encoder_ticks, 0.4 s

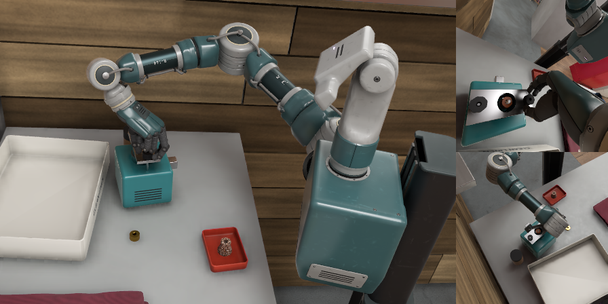R joints 110 39 -115 78 -49 110 39, 494 -213 170, 0 2 -100, -100 6 0, 30, tips 15 24 124, 24 69 125, 6 69 125, -10 41 65, -21 39 59. Torso joints 623. Base. Camera 183 781 953, 9 -80 -59, -98 -19 11
3299,2494,734,2932,1496,3303,2496,30,15,24,124,24,69,125,6,69,125,-10,41,65,-21,39,59,623,0,0,2048

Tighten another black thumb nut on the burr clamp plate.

3387,2435,647,3085,1277,3307,2020,30,15,24,124,24,69,125,6,69,125,-10,40,66,-21,39,59,622,0,0,2048
